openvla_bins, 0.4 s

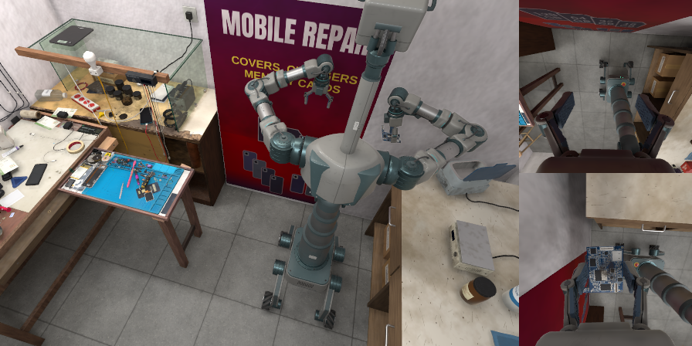R 638 -180 1445, 23 65 73, -18 76 -62, 59. L 279 -331 1472, -1 63 78, 96 22 -16, 96. Base. Camera 2044, 1 -63 -78

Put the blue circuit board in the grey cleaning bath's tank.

132 129 128 128 130 131 146 129 128 128 128 128 128 255 128 128 128
